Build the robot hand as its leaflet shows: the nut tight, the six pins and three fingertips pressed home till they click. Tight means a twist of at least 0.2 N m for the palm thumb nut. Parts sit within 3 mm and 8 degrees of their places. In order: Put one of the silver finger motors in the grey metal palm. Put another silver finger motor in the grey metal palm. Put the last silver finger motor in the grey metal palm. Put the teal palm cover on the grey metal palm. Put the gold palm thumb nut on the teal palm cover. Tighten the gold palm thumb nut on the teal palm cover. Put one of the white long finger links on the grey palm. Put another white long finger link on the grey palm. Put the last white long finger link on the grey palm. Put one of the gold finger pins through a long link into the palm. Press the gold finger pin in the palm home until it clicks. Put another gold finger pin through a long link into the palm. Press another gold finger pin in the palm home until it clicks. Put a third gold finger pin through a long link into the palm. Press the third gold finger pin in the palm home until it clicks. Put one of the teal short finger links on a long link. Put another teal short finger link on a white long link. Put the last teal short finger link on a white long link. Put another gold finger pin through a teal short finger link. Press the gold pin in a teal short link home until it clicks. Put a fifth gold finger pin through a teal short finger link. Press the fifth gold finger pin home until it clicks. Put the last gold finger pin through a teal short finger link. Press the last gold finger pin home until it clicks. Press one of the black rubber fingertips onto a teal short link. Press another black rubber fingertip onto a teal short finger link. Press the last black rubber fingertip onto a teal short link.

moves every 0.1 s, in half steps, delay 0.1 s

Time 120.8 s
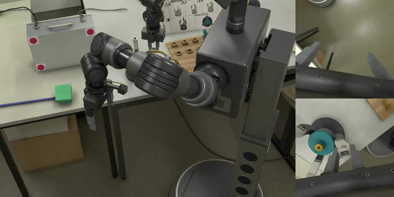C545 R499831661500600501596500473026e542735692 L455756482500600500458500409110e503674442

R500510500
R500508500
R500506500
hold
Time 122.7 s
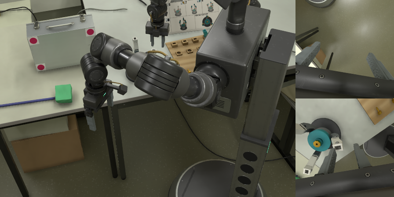C545 R505822661500600501598500481039e547729695 L455756482500600500458500409110e503674442

R596560501500468500500e550538532
R596578501500468500500
R592584500500468500500
R589592500499470499500
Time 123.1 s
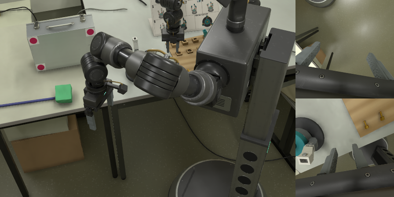C545 R523832661500600501600500500036e558735701 L455756482500600500458500409110e502673441

R585590501499470499500
R579588501500474500500
R564580500500478500500
R544568501500484500500
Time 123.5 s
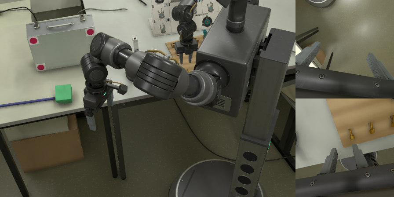C545 R542853661500600500597500523036e568750705 L455756482500600500458500409110e502673441

R525550500e514530503
R513532501
R503514500
hold
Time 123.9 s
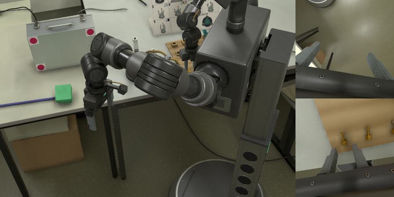C545 R546863661500600500596500528036e571757705 L455756482500600500458500409110e503674442

hold
hold
R500510500500498500500
R500520500
R501530499
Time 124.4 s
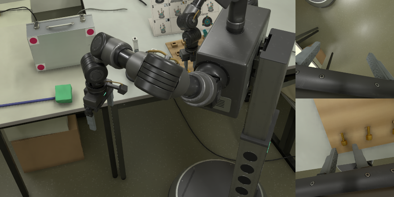C545 R546863661500600500596500528036e571758705 L455756482500600500458500409110e503674442

R500536497499500501500
R501532499e513532496
R500520500e514526497
R500510500e510516498
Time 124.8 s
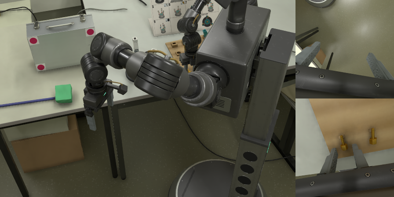C545 R546870660500600500596500529036e572763704 L455756482500600500458500409110e503674442

hold
R500500500
R500500500500500500464
hold
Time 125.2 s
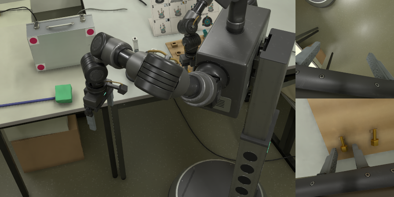C545 R546871661500600500596500529036e573765703 L455756482500600500458500409110e503674442

R500500500
hold
hold
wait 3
R500488500
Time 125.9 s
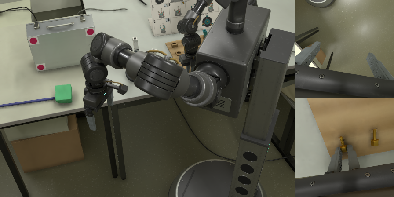C545 R546871661500600500596500529015e573765703 L455756482500600500458500409110e503674442

R500474500
R494454500500504500500
R486440500500512500500
R468424502500526500500
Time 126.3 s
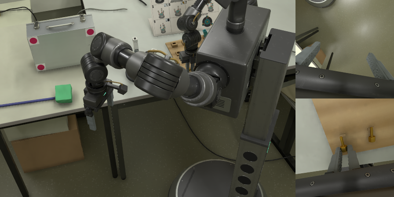C545 R546865661499600500596501527015e574762704 L455756482500600500458500409110e503674442

R449414504501542499500e463440501
R428410503501558499500e448436494
R412410504501572499500e442436488
R407412505500578500500e443438484 Le499502501
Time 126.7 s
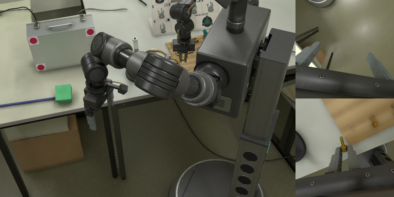C545 R536850661499600500600501501015e568751705 L455756482500600500458500409110e503674442

R404412505500580500500
R401416505500582500500e443434476
R400426506500584500500e440432467
R394440506500588500500e437444462
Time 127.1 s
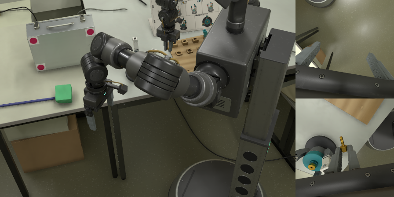C545 R514830663500600500581500441015e556738701 L455756482500600500458500409110e502674442

R388458506500594500500e430458455
R383478506501598501500e423476448
R378498508501600501500
R378512508501600501500
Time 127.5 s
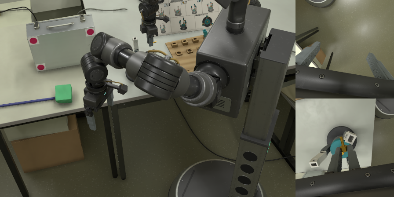C545 R491822664500600500526500404015e542729692 L455756482500600500458500409110e503674442

R377520506501602501500
R386536506501598501500
R395552505501590501500
R417568506501570501500
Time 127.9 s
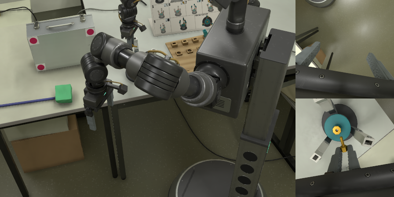C545 R467828666501600500457500410015e525736677 L455756482500600500458500409110e503674442

R438578504501552501500
R462580505503532503500
R480574503503518503500
R493554504
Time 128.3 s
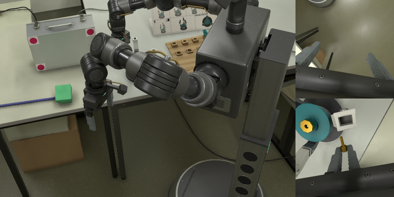C545 R455841666501600500431500428015e512751660 L454756482500600500458500409110e503674442

R500536503
R501516501500500500500
hold
R500500500
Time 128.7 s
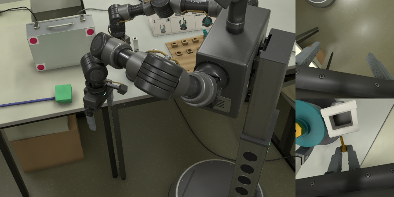C545 R454849667500600500428500430015e511757655 L455756482500600500458500409110e503674442

hold
hold
R504500499
R506500497
R508500494
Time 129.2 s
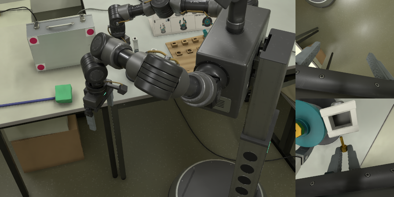C545 R455849666500600500428500430015e511757655 L455756482500600500458500409110e503674442

R510502493
R510500493
R508500494
R507500493
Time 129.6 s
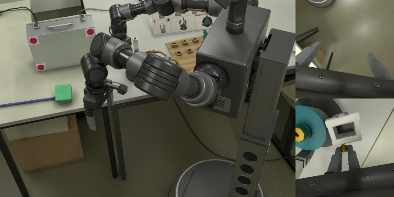C545 R456849665500600500428500430015e513757659 L455756482500600500458500409110e503674442

R510500493
R510500493
R510500493
R508500491
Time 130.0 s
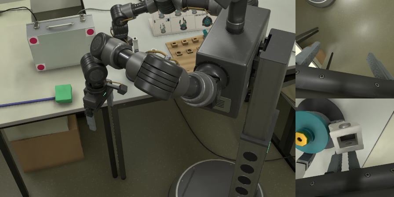C545 R458849664500600500428500430015e514756662 L455756482500600500458500409110e503674442

R508500491
R508500491
R508500491
R508500494
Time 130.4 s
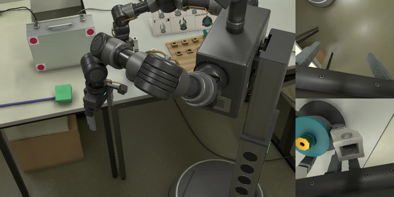C545 R460849662500600500428500430015e516756664 L455756482500600500458500409110e503674442

R510500493
R511500491
R511500491
hold
